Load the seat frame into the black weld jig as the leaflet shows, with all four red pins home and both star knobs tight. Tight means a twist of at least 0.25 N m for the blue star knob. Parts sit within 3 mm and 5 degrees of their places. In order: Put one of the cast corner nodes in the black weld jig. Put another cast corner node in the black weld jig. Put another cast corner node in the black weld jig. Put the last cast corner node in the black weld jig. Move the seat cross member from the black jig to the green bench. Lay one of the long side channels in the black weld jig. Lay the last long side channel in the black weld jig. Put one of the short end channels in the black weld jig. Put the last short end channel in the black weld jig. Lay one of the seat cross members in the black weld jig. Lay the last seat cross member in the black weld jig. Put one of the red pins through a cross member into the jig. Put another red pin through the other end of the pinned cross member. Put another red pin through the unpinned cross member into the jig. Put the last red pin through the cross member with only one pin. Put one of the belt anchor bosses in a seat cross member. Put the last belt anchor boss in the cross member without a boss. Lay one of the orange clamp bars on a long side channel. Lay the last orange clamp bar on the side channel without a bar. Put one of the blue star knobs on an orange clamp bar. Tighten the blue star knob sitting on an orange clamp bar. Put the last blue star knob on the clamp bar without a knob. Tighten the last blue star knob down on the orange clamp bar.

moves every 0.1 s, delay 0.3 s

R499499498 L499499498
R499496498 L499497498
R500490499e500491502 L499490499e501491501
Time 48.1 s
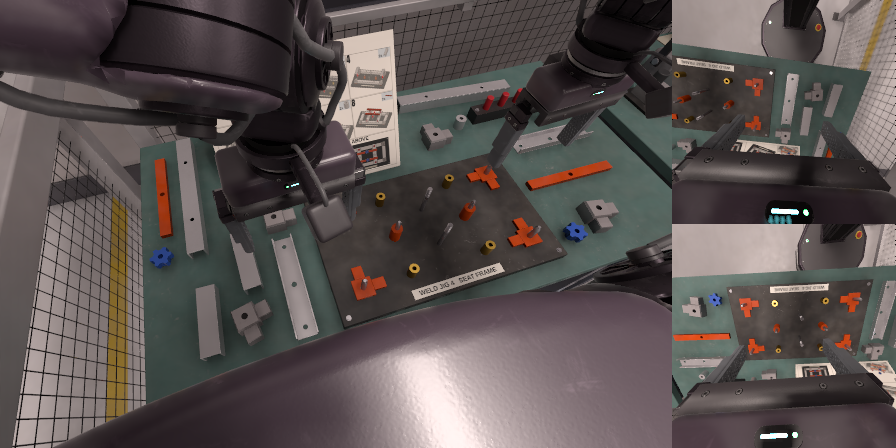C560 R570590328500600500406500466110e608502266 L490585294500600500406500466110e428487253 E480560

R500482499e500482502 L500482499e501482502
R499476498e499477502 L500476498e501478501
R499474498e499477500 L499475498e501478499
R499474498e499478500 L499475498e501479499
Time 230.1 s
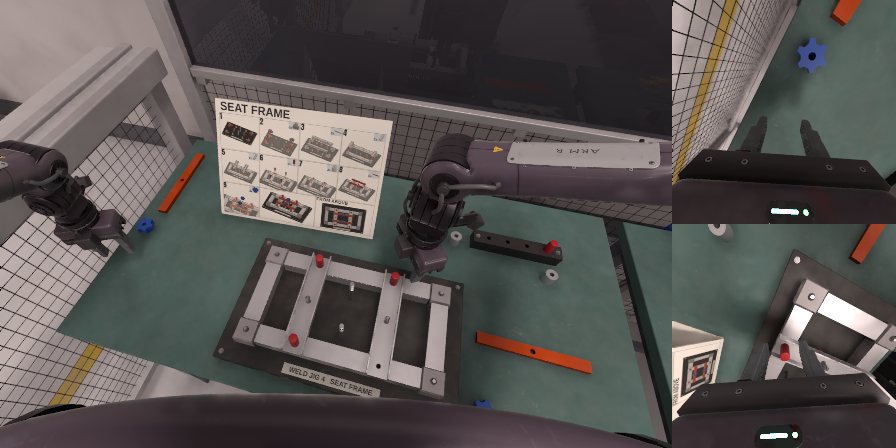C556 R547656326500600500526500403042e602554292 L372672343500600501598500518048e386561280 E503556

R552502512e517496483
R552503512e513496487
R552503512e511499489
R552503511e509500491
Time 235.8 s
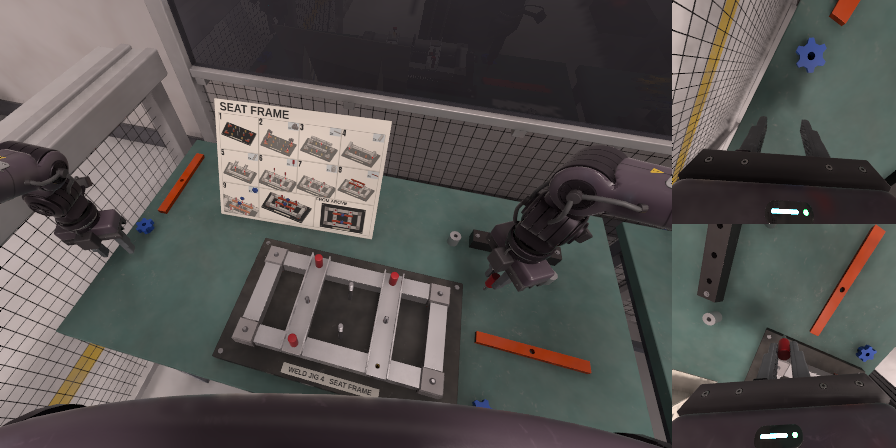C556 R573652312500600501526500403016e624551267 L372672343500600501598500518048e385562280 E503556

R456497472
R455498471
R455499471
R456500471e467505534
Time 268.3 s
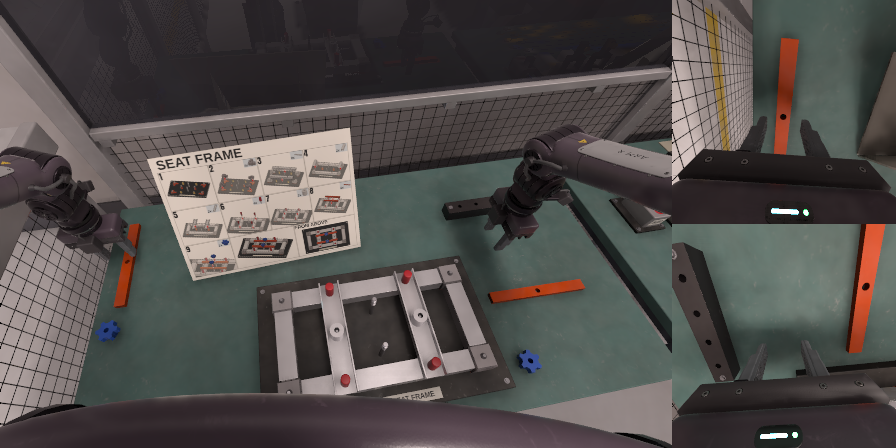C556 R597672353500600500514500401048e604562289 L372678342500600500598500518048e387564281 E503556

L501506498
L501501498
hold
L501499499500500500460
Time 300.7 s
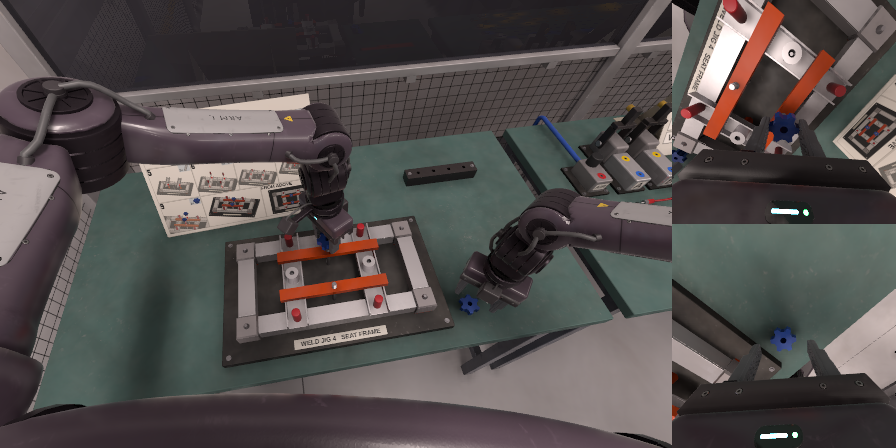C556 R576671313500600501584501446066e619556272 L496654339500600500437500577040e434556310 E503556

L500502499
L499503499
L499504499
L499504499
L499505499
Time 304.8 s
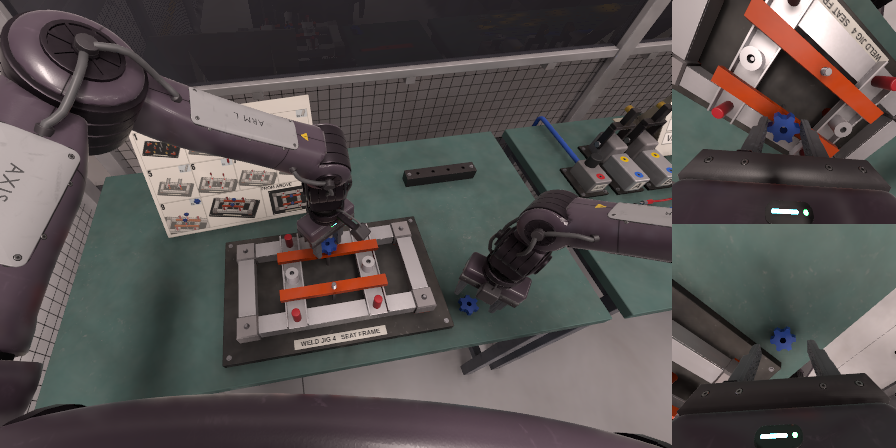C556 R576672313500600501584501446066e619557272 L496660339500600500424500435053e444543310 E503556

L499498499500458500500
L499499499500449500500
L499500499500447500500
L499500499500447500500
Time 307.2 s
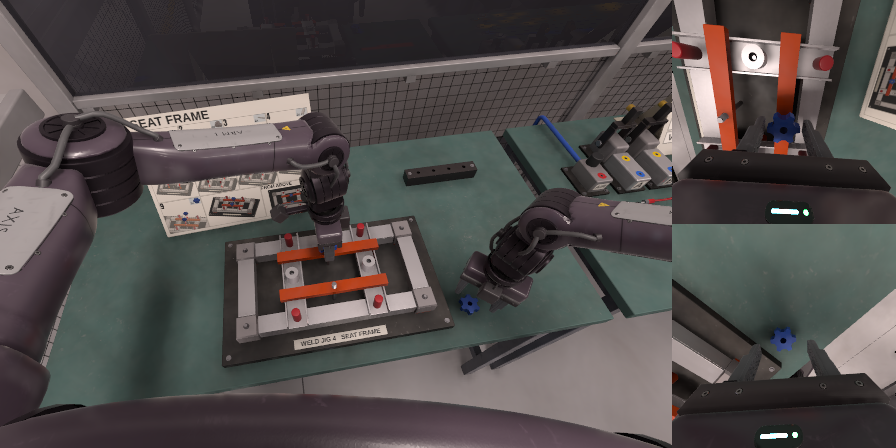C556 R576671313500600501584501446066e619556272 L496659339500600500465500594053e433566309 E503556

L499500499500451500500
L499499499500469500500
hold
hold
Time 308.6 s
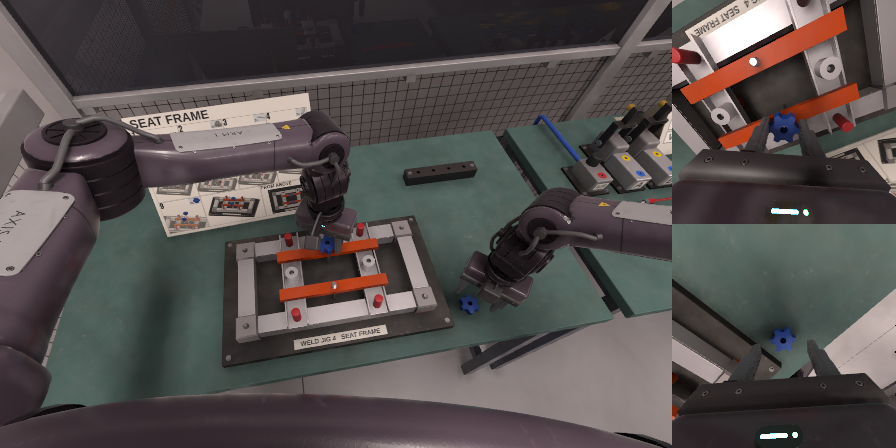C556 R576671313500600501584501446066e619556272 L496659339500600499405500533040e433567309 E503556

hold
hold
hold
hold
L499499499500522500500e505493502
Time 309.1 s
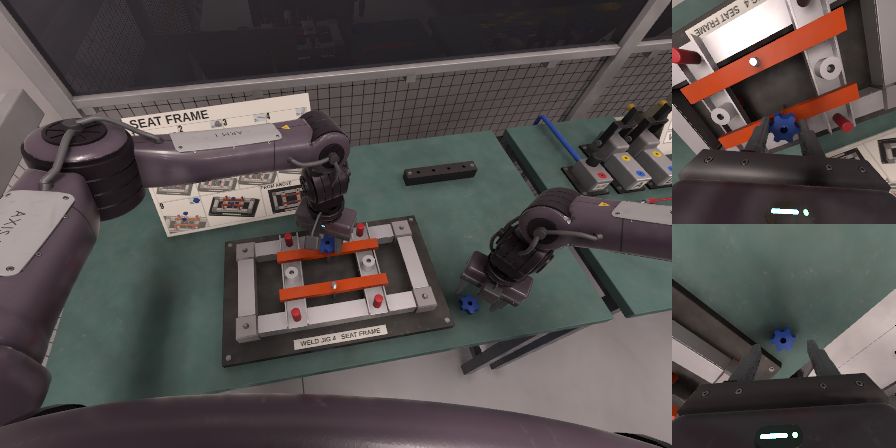C556 R576671313500600501584501446066e619556272 L496659339500600499405500533040e433567309 E503556

L499499499500545499500
L499499499500552499500
L499499499500552499500e505486503
L499499499500552499500
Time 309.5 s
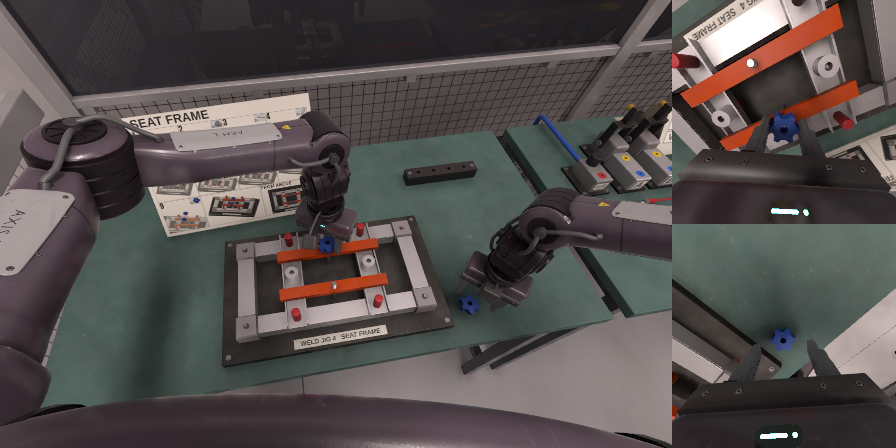C556 R576671313500600501584501446066e620556272 L496659339500600499415500553040e434564309 E503556

L499499499500552499500
L499499499500552499500e507485502
L499499499500553499500
L499499499500553499500
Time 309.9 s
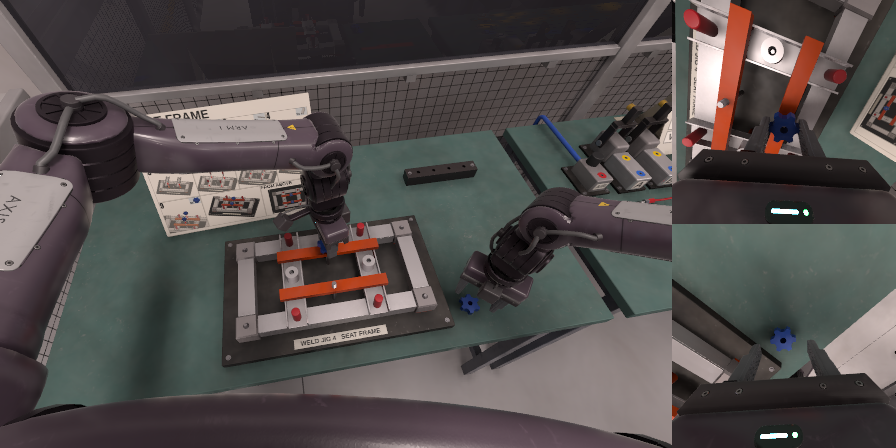C556 R576670313500600501584501446066e620556272 L496659339500600500488500599040e436558310 E503556

L499499499500552499500
L499499499500552499500
L499499499500552499500e511484500
L499499499500552499500
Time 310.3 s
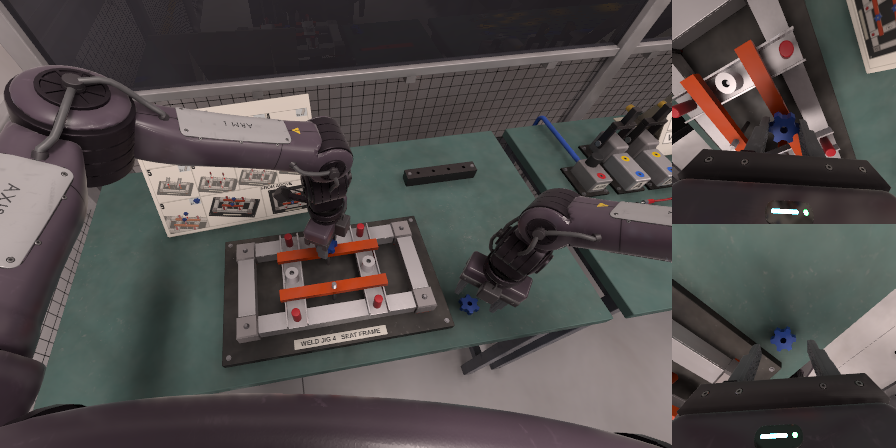C556 R576671314500600501584501446066e619556272 L496660339500600500563500578040e438552311 E503556

L499499499500552500500e507493500
L499499499500552500500e504500500
L499499499500552499500e503499500
L499499499500552500500e504499500
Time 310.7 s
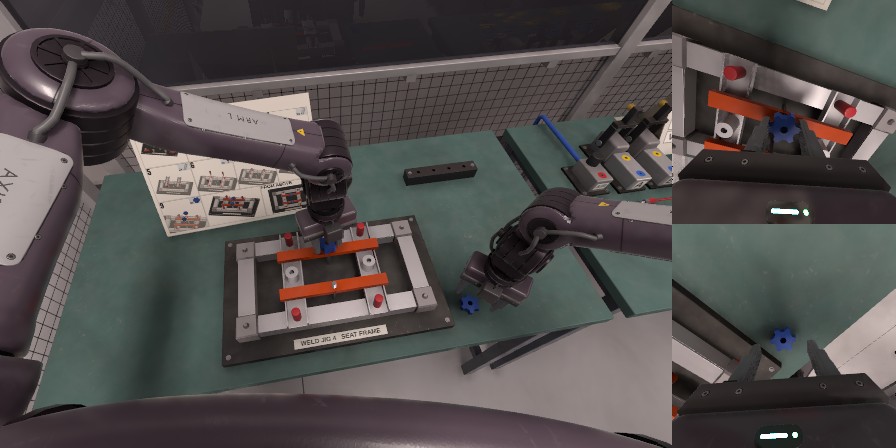C556 R576671313500600501584501446066e619556272 L496659339500600500600500510040e442546311 E503556

L499499499500553500500e503502500
L499499499500553500500e502503500
L499499499500552500500e500502501
L499498499500552500500e500502501
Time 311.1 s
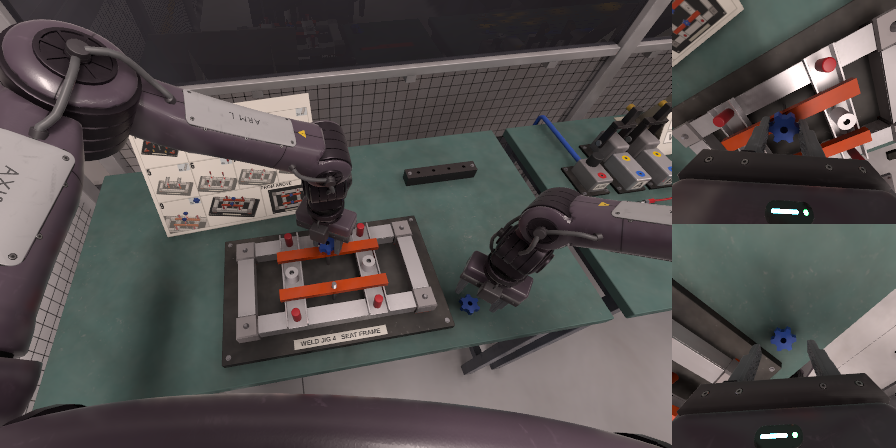C556 R576670313500600501584501446066e620556272 L496659339500600500576500436040e442545311 E503556

L499498499500552500500e504498500
L499498499500552500500e503499500
L499498499500552500500e502502500
L499498499500552500500
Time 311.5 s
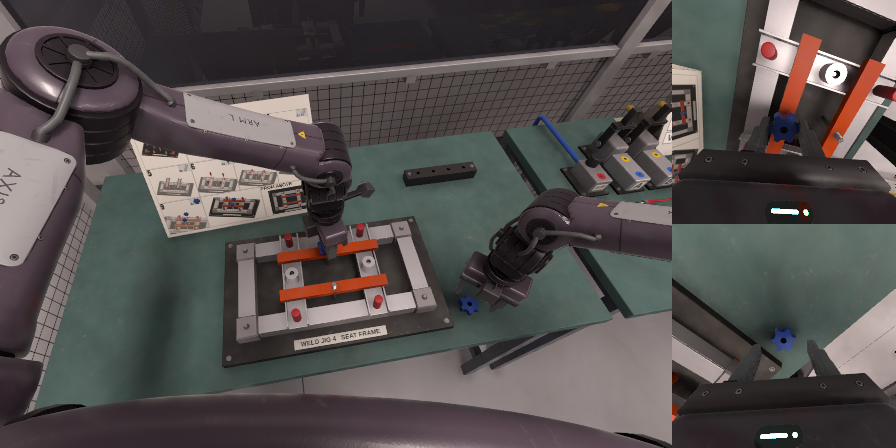C556 R576672313500600501584501446066e619557272 L496660339500600500518500402040e442546311 E503556

L499498499500549500513
L499498499500531500500
hold
hold
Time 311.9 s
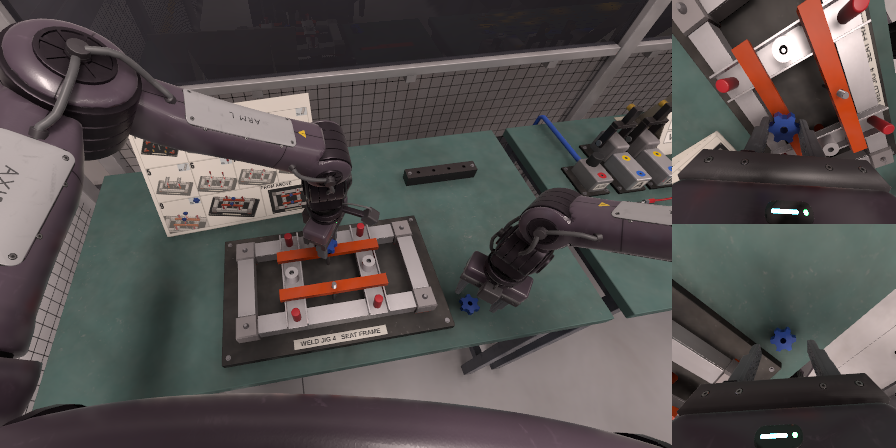C556 R576671313500600501584501446066e620556272 L496659339500600500443500418040e444543310 E503556

hold
hold
L499500498500496500500
L499500498500478500500
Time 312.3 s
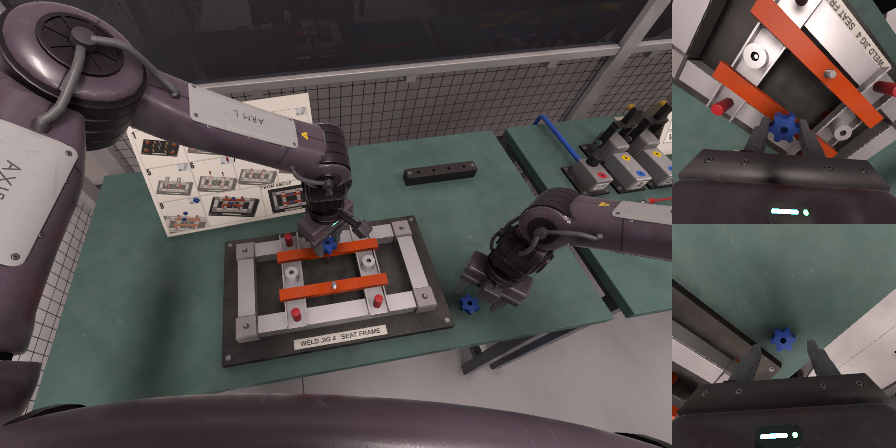C556 R576671313500600501584501446066e620556272 L496659339500600500429500429053e444542310 E503556

L498500499500458500500
L498500499500449500500
L498499499500447500500
L499499499500447500500
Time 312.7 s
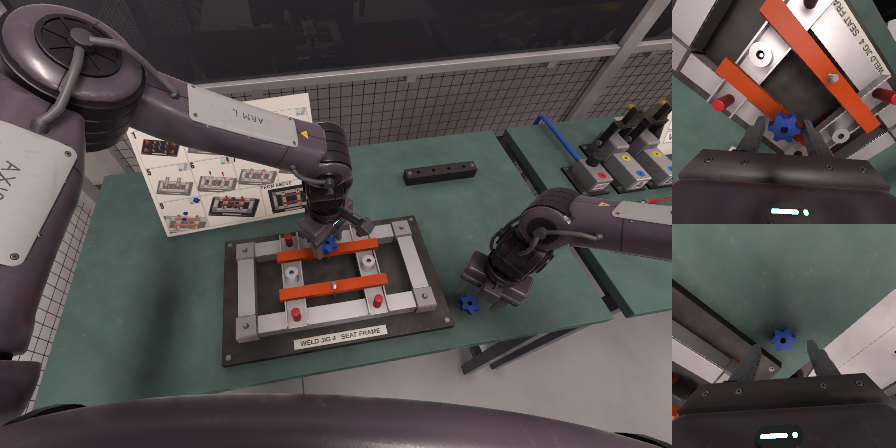C556 R576671313500600501584501446066e619556272 L496659339500600500447500415053e442545311 E503556

L499500499500447500500
L499500498500447500500
L499499499500447500500
L499499499500447500500
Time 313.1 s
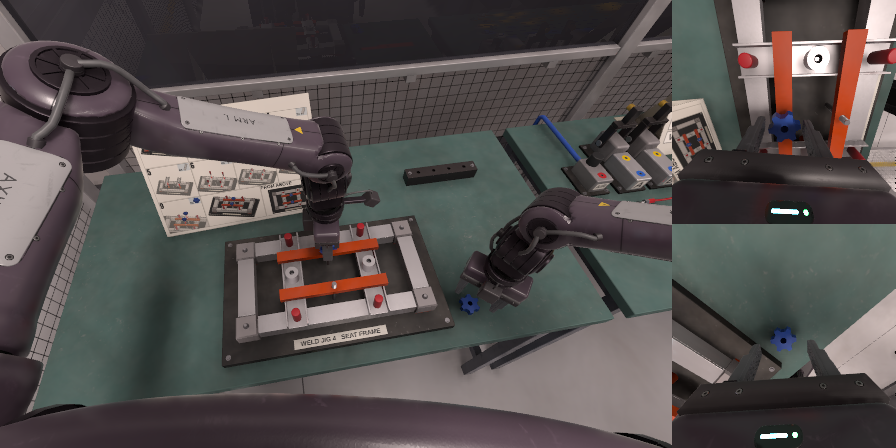C556 R576671313500600501584501446066e620556272 L496659339500600500524500403053e438552311 E503556

L499500499500447500500
L499500498500448500500
L499499499500447500500
L499499499500447500500
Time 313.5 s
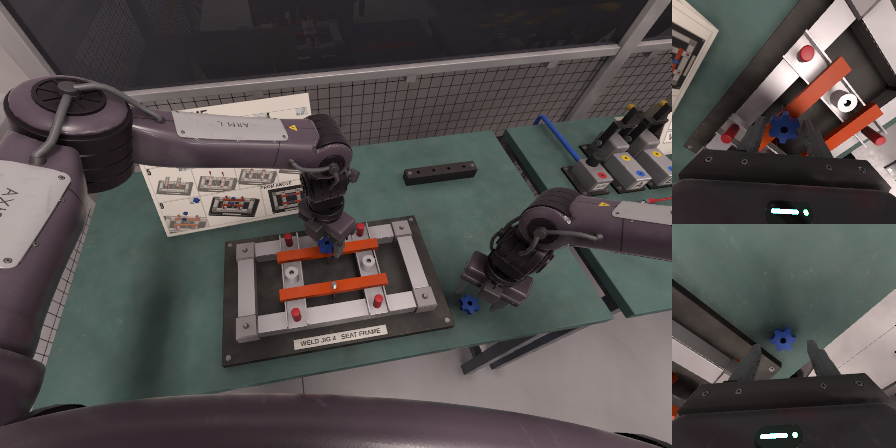C556 R576671313500600501584501446066e620556272 L496659339500600500592500460053e435559310 E503556

L499500498500448500500
L499500498500448500500e503504500
L499499499500447500500
L499499499500447500500e504500501
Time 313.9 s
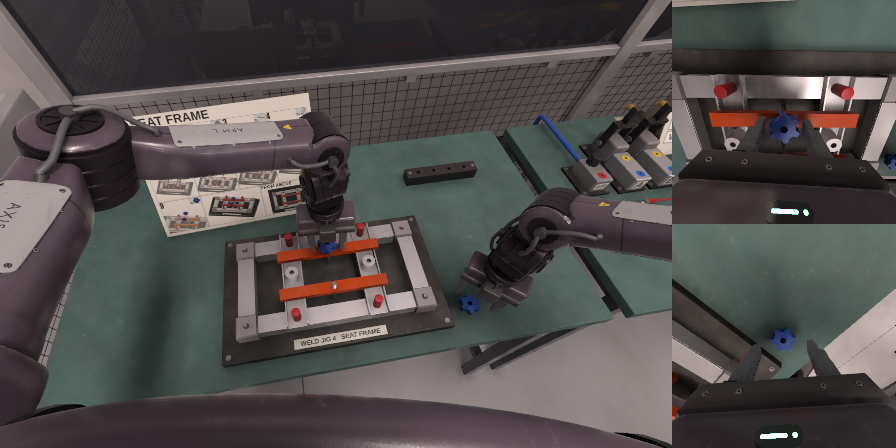C556 R576671313500600501584501446066e620556272 L496659339501600500593500538053e433565309 E503556

L498500498499447500500e504500501
L499498499500447500500e503497501
L499499499500447500500
L499499499500447500500e504500501
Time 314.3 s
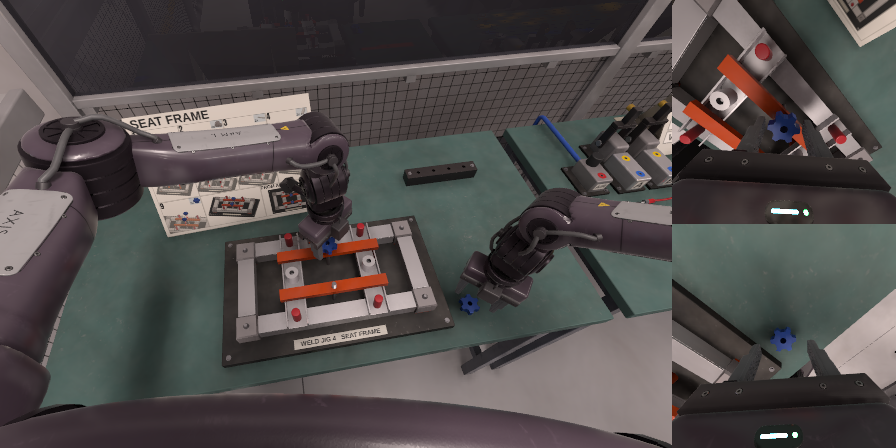C556 R576671313500600501584501446066e620556272 L496659339500600500546500589053e433565309 E503556

L498500498499447500500
L499499499500447500500e503497501
L499500498500447500500
L500498500500448500500e504498501
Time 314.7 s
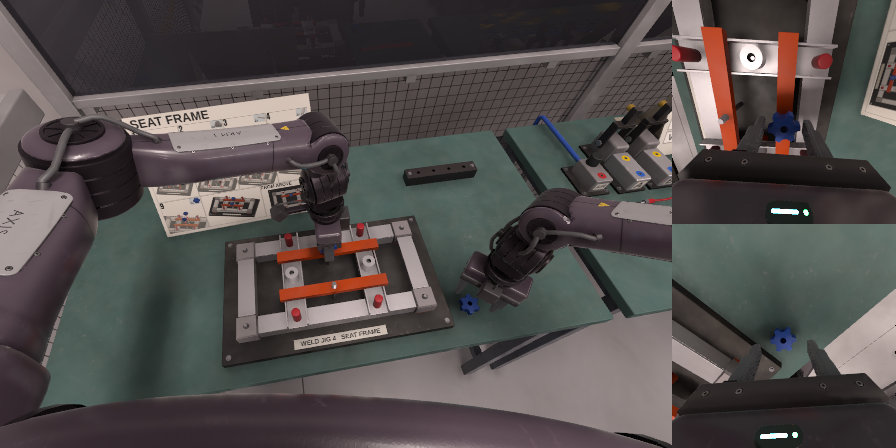C556 R576671313500600501584501446066e620556272 L496659339501600500458500591053e433566309 E503556

L499500499499451500500
L499499499500469500500
L498500498500489500500
hold
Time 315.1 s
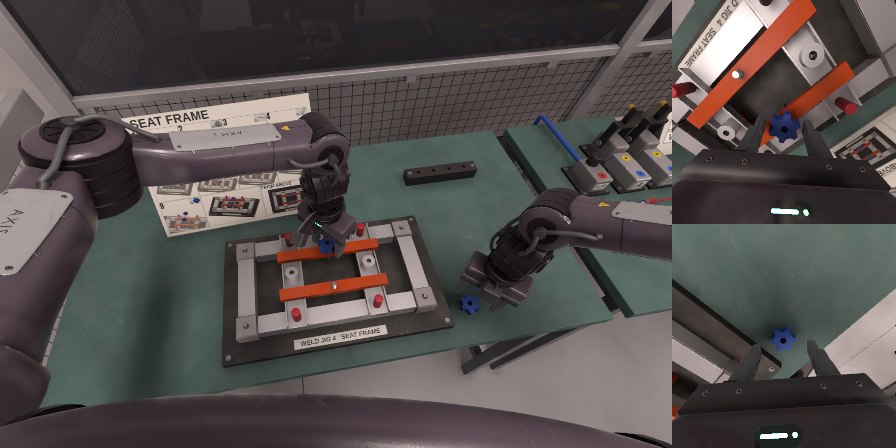C556 R576671313500600501584501446066e620556272 L496659339500600500406500535053e433566309 E503556

L499499499500500500460
L499499499500500500460
L499499499500501500460
hold
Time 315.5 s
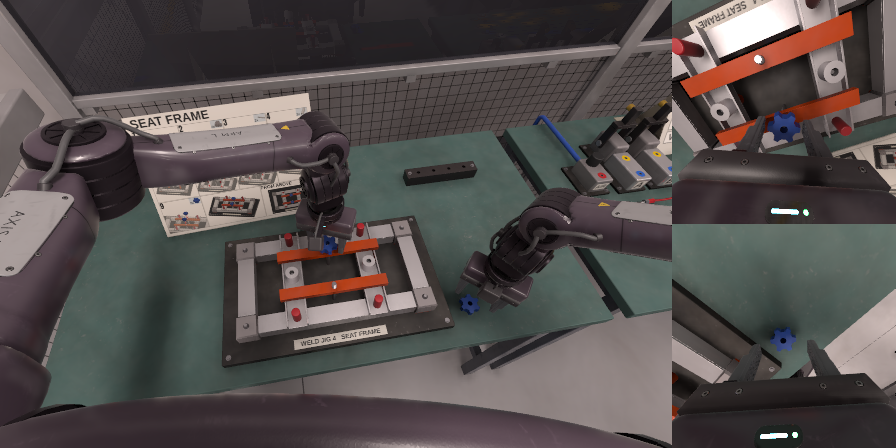C556 R576671313500600501584501446066e620556272 L496659339500600500403500526053e433567308 E503556

L499499499500500500460
hold
hold
hold
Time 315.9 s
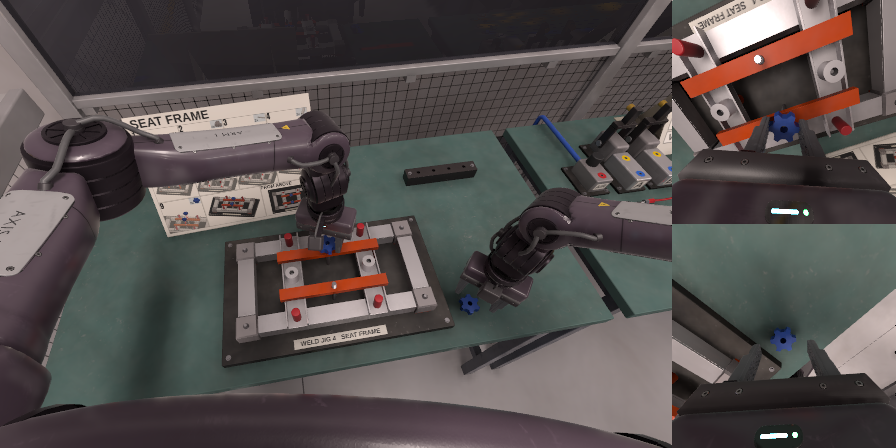C556 R576671313500600501584501446066e620556272 L496659339500600500403500526040e433566309 E503556

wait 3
L499499499500522500500e502493501
L499499499500545499500
L499499499500552499500
L499499499500552499500e506487503
L499499499500553499500
L499499499500553499500
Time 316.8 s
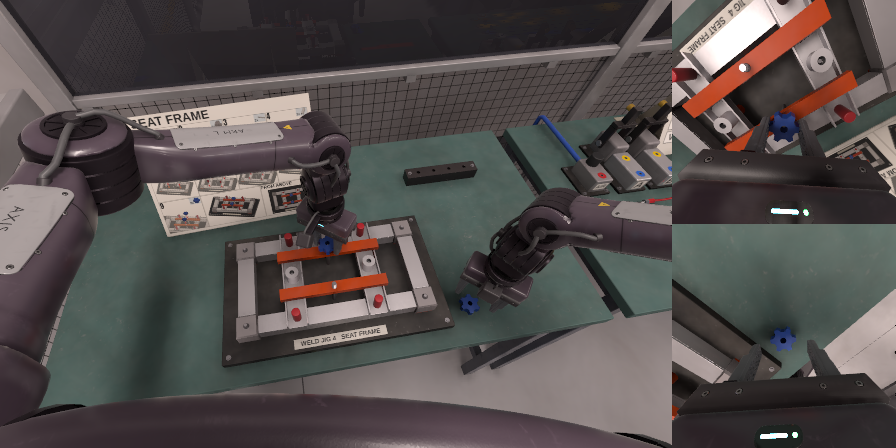C556 R576671313500600501584501446066e619556272 L496659339500600500430500571040e434563309 E503556

L499499499500553499500e506486502
L499499499500553499500
L499499499500553499500
L499499499500553499500e508484502
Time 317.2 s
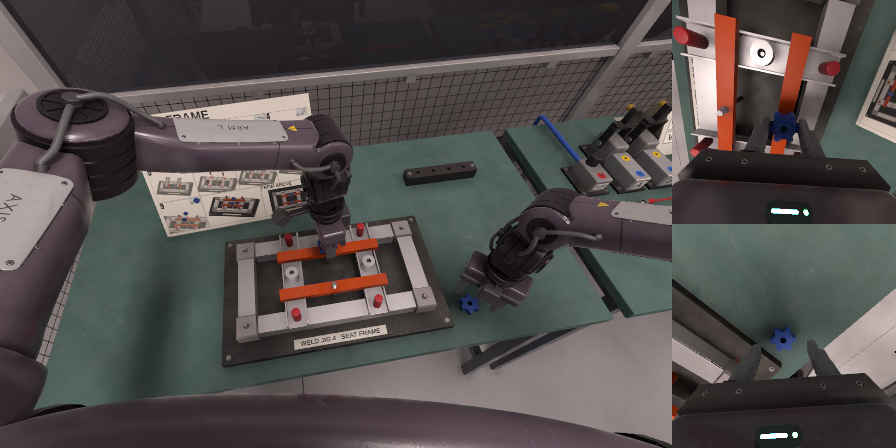C556 R576671314500600501584501446066e619556272 L496659339500600500503500600040e436557310 E503556

L499499499500553499500
L499499499500553499500
L499499499500553499500
L499499499500553499500
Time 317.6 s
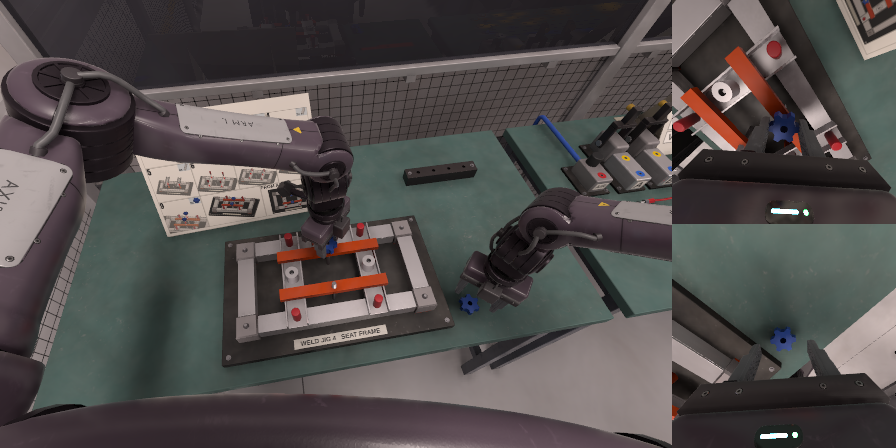C556 R576671314500600501584501446066e619556272 L496659339500600500567500574040e440550311 E503556

L499499499500553500500e505497500
L499499499500553500500e502503500
L499499499500552500500e502501500
L499499499500553500500e502503500
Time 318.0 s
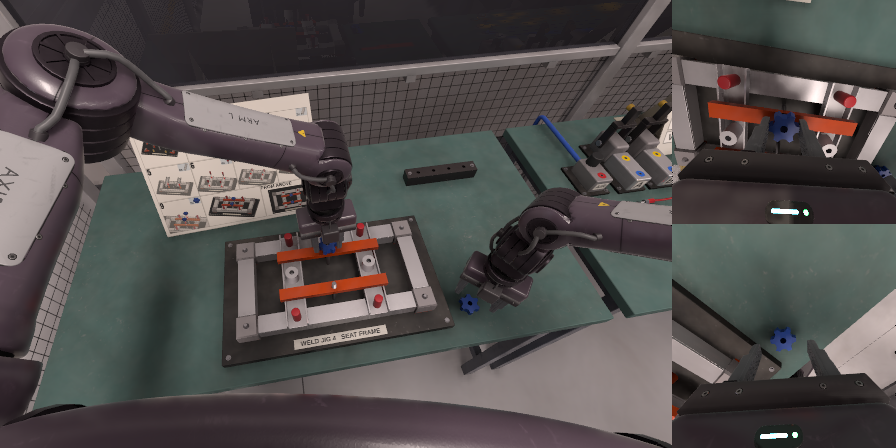C556 R576671314500600501584501446066e619556272 L496659339500600500600500493040e442545311 E503556

L499499499500553500500e499503501
L499498499500553500500e504499500
L499498499500553500500e504498500
L499498499500553500500e502502500
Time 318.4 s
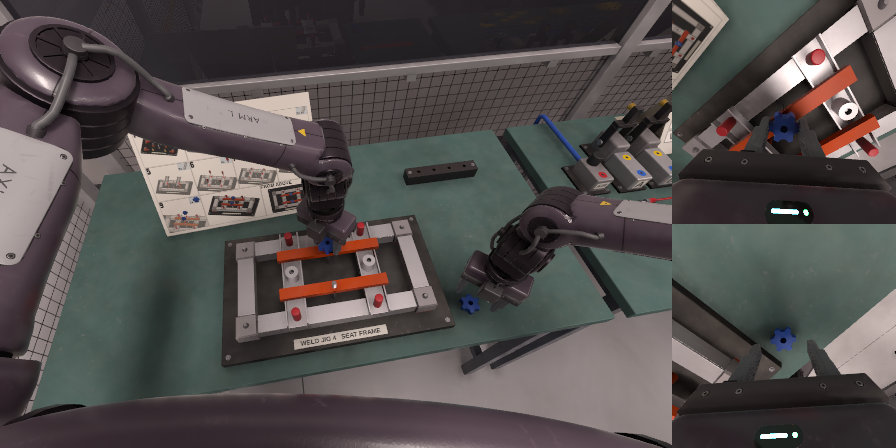C556 R576670313500600501584501446066e620556272 L496659339500600500564500423040e442546311 E503556

L499498499500553500500e503501500
L499498499500553500500e503500500
L499498499500553500500e500502501
L499498499500549500513
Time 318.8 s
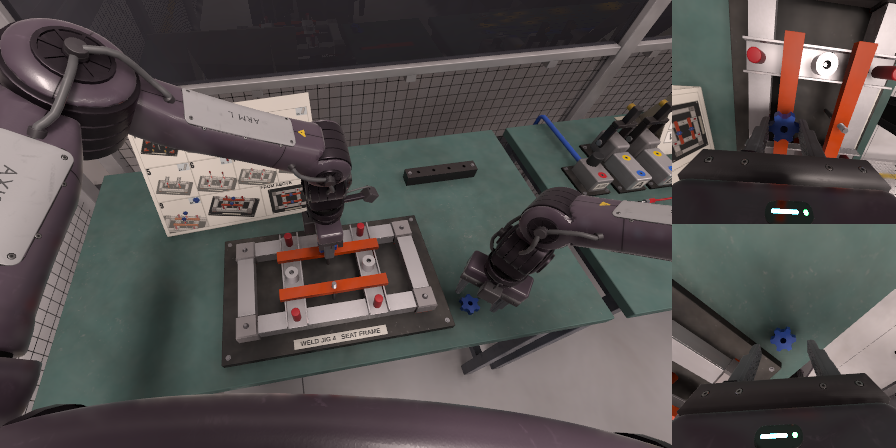C556 R576670313500600501584501446066e620556271 L496659339500600500499500400040e442544310 E503556

L499498499500530500500
L499498499500511500500
hold
hold
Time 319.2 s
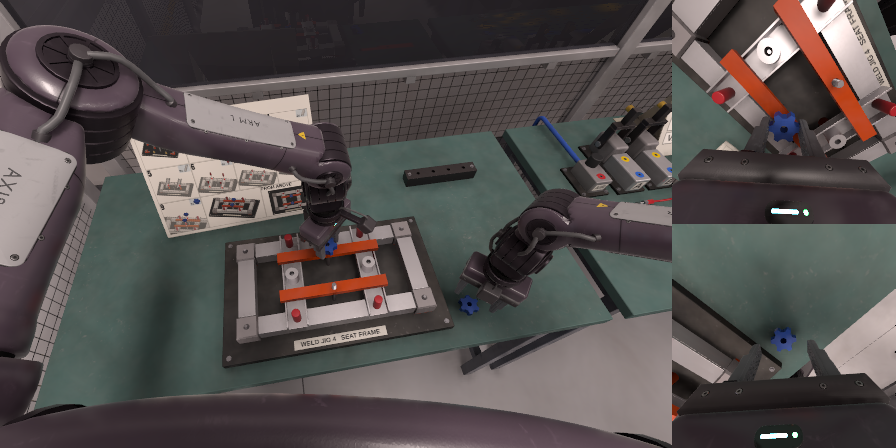C556 R576672313500600501584501446066e619557272 L496660339500600500432500427040e443545311 E503556

hold
L498500498500496500500
L499500498500477500500
L499500499500457500500
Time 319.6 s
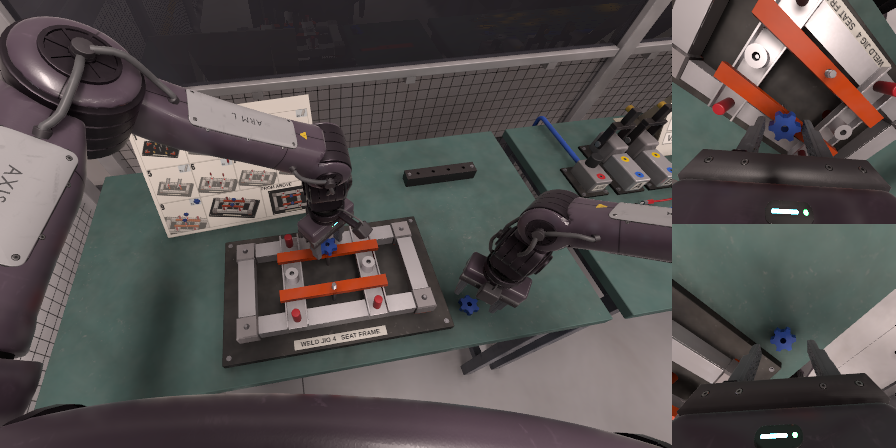C556 R576672313500600501584501446066e619557272 L496660339500600500429500430053e443544311 E503556

L499499499500449500500
L498499499500448500500
L499500499500447500500
L499500499500447500500
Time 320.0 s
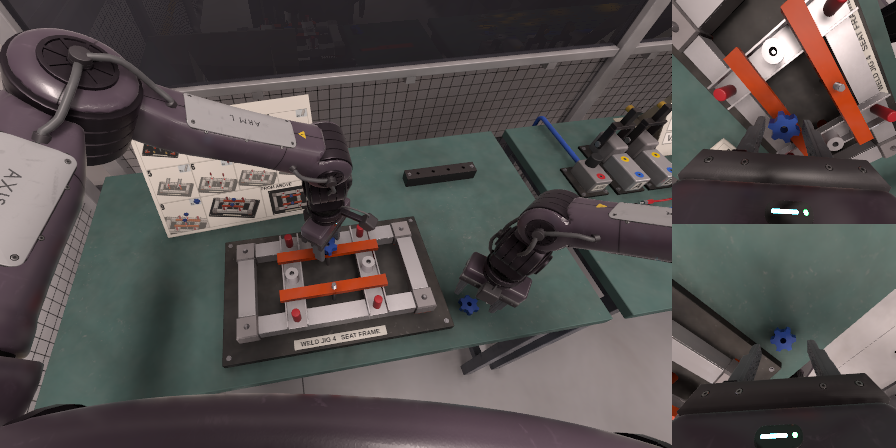C556 R576672313500600501584501446066e619557272 L496660339500600500475500403053e440549311 E503556

L499499498500447500500
L499499498500447500500
L499499499500447500500
L499500499500448500500
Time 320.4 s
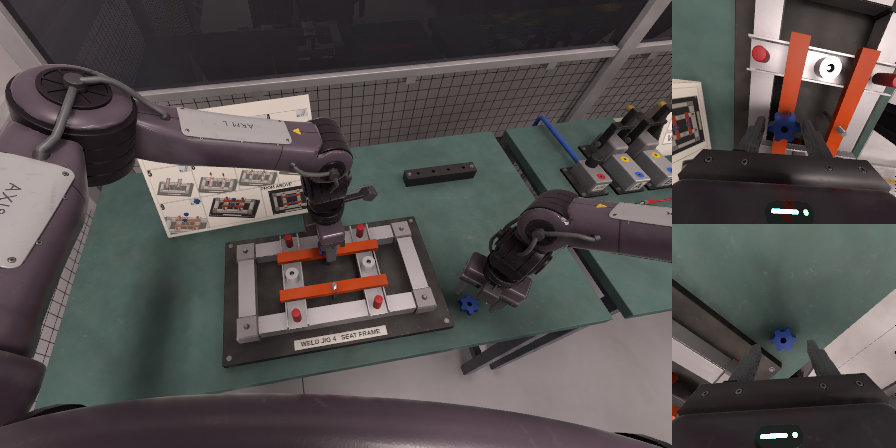C556 R576672313500600501584501446066e619556272 L496660339500600500553500415053e436556310 E503556

L499500499500447500500
L499499499500447500500
L499499499500447500500
L499500498500447500500e501505500
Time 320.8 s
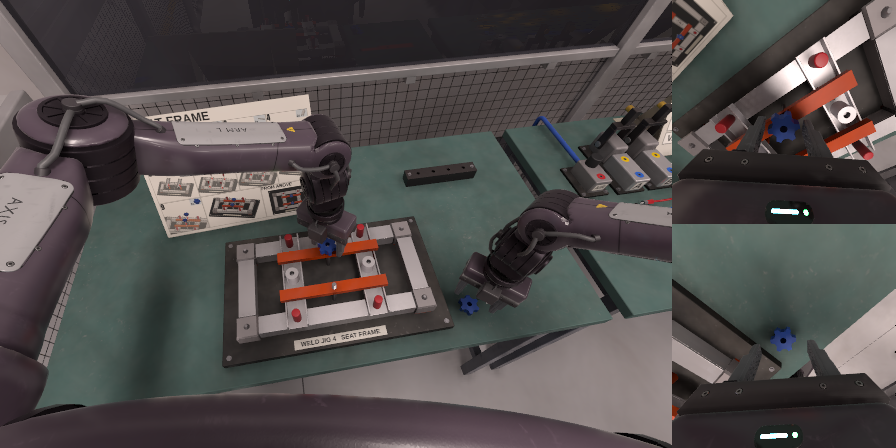C556 R576672313500600501584501446066e619557272 L496660339500600500598499479053e434563309 E503556

L499500498500448500500e502500501
L499498499500448500500e505498502
L499499499500447500500
L499499499500447500500e504500501
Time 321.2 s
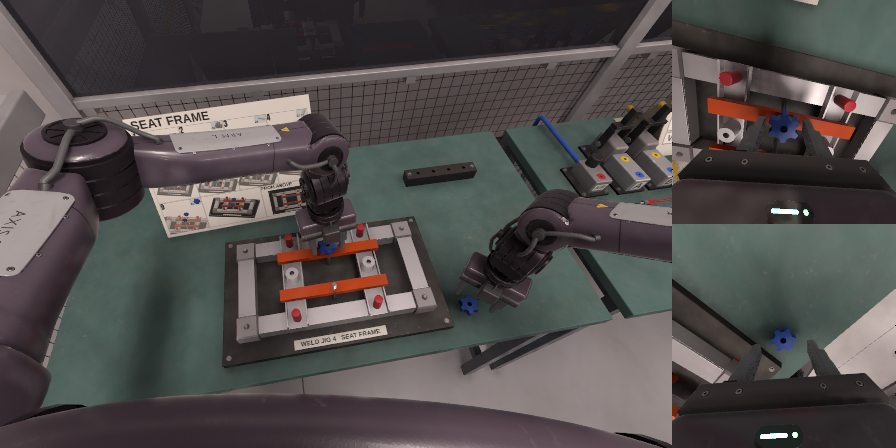C556 R576671313500600501584501446066e620556272 L496659339501600500588500548053e433565309 E503556

L498500498499447500500
L499499499500447500500e504499501
L499500498500447500500
L499498499500447500500e503498501
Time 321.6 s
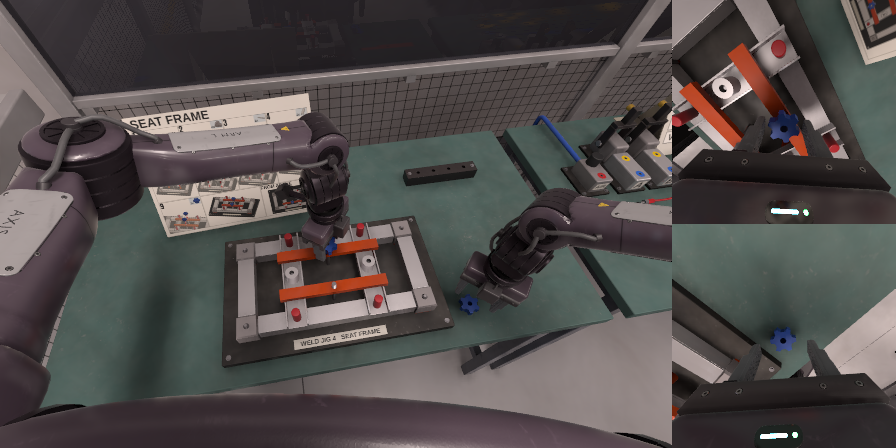C556 R576671313500600501584501446066e620556272 L496659339500600500527500596053e433566309 E503556

L498500498499447500500e503497501
L499499500500448500500e504498501
L499499499500448500500e503503500
L499499499500451500500e502501500
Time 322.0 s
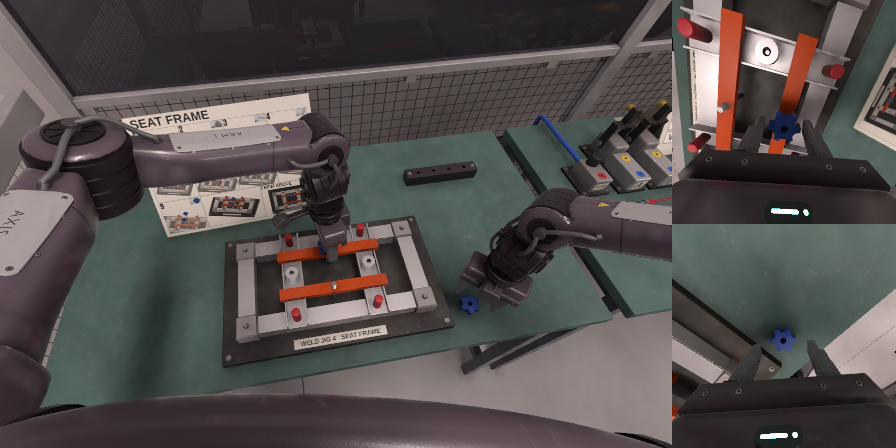C556 R576671313500600501584501446066e620556272 L496659339500600500449500586053e433565309 E503556

L499500498500469500500
L499499498500489500500
hold
L499499499500501500460
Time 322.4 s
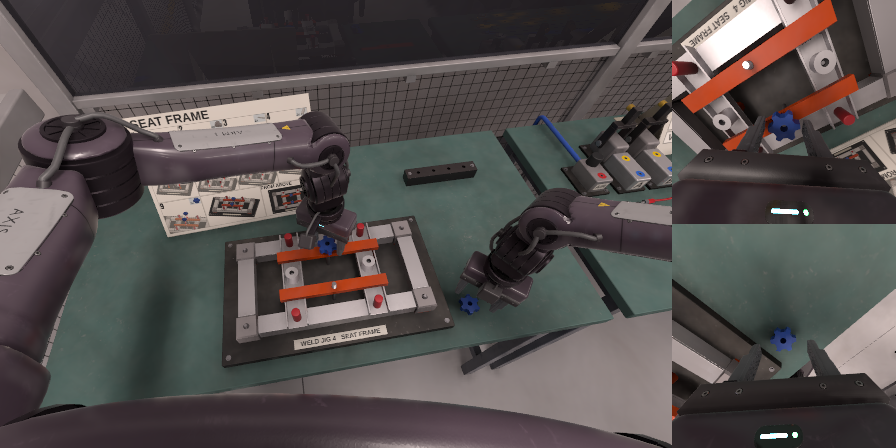C556 R576671313500600501584501446066e620556272 L496659339500600500404500530053e433565309 E503556

L499500499500501500460
L499500499500500500460
L499499499500500500460
L499499499500500499490
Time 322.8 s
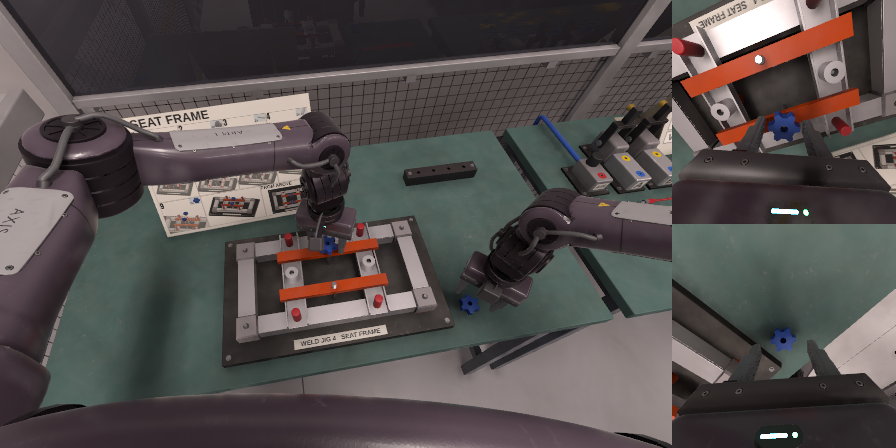C556 R576671313500600501584501446066e620556272 L496659339500600500403500526053e434566309 E503556

L499499499500500499490
L499499499500500500490
hold
hold
hold
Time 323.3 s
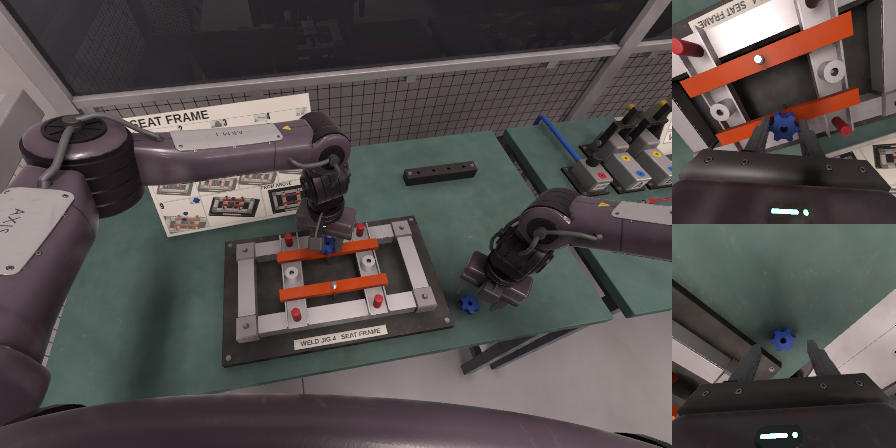C556 R576671313500600501584501446066e620556272 L496659339500600500403500526040e434566309 E503556

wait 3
L499499499500522499500e503492502
L499499499500545499500
L499499499500553499500
L499499499500553499500
L499499499500553499500e507486503
L499499499500553499500
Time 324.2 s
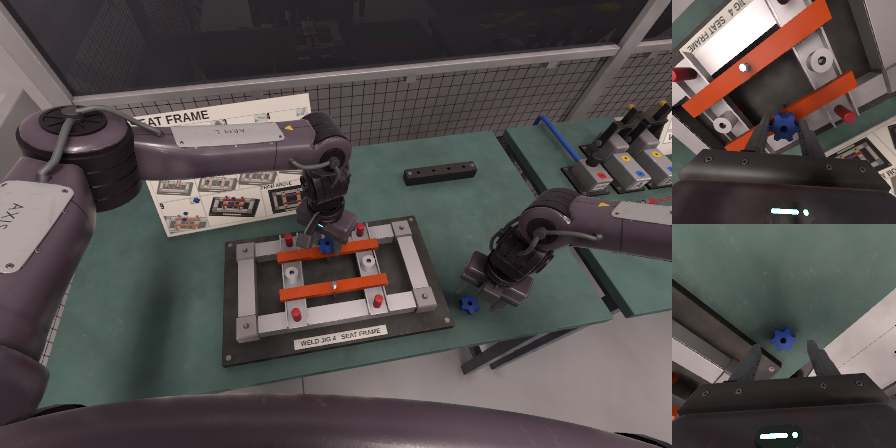C556 R576671314500600501584501446066e619556272 L496659339500600500423500564040e434561310 E503556

L499499499500552499500
L499499499500552499500e507485501
L499499499500553499500
L499499499500554499500
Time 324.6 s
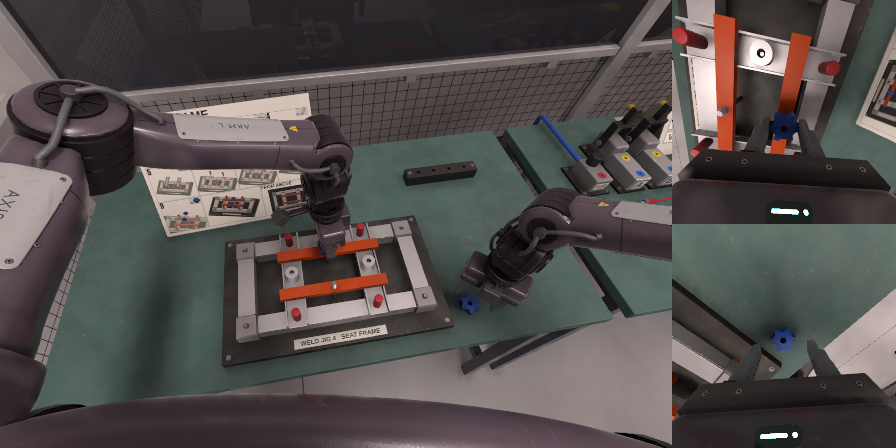C556 R576671314500600501584501446066e619556272 L496659339500600500503500600040e437555311 E503556

L499499499500553500500
L499499499500553500500e512484500
L499499499500553500500e509490500
L499499499500553500500e504500500
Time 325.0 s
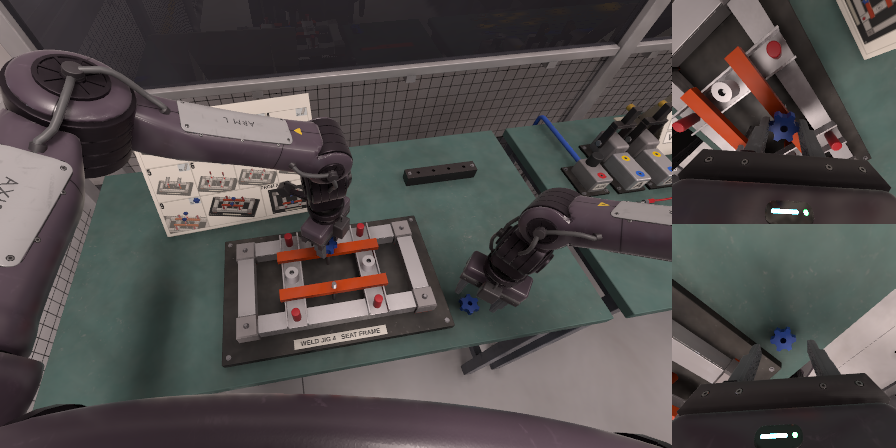C556 R576671314500600501584501446066e619556272 L496659339500600500567500574040e440549311 E503556

L499499499500553500500
L499498499500553500500e504499500
L499498499500553500500e502502500
L499498499500553500500e503501500
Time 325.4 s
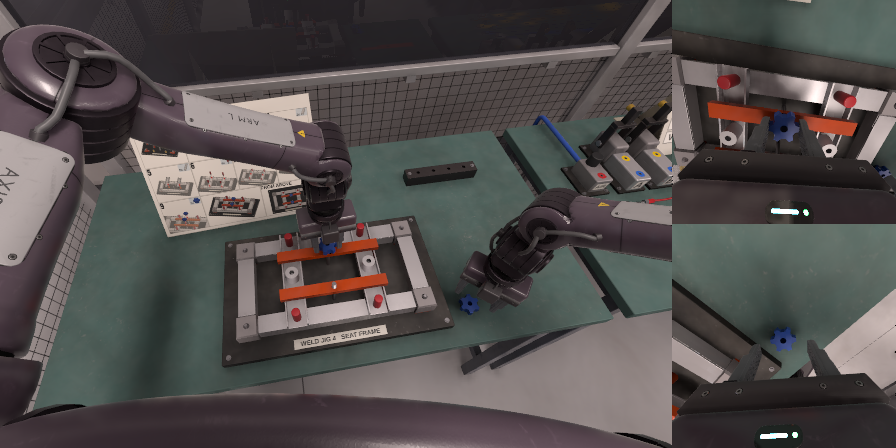C556 R576671313500600501584501446066e619556272 L496659339500600500600500503040e442545311 E503556

L499498499500553500500e503500500
L499498499500553500500e500503501
L499498499500553500500e501504500
L499498499500554500500e504501500
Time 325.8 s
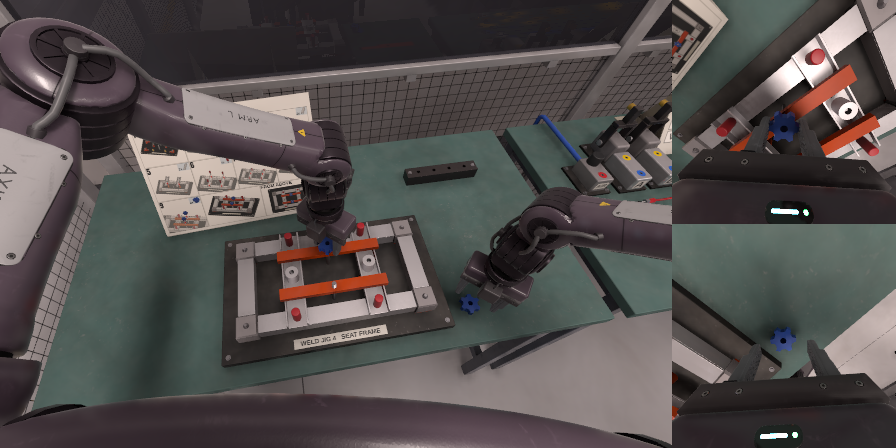C556 R576670313500600501584501446066e620556272 L496659339500600500564500423040e442544310 E503556

L499498499500554500500e504500500
L499498499500554500500e504498500
L499498499500554499500e503498500
L499498499500551499513
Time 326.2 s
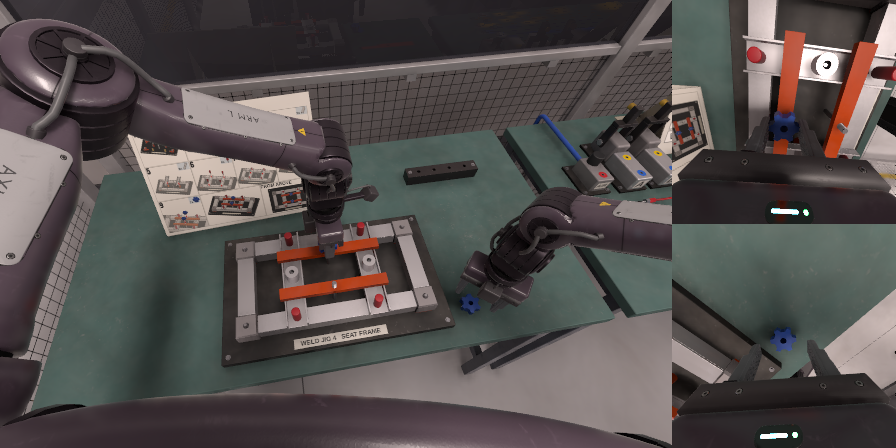C556 R576670313500600501584501446066e620556272 L496659339500600500499500400040e442545311 E503556

L499499499500496500500
hold
hold
hold
